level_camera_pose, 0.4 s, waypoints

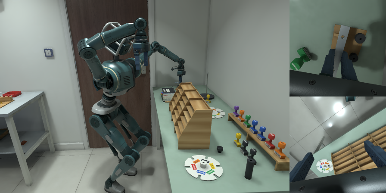R -21 179 1005, 0 100 0, 35 0 94, 110. L 346 511 1841, 1 100 0, 40 -1 92, 15. Base. Camera 594, -1 33 94, 100 4 0
R495545501500600500535500594110 L586628710501600500540499592015 B500500500

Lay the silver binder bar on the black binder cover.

L580608697501600500568499574000
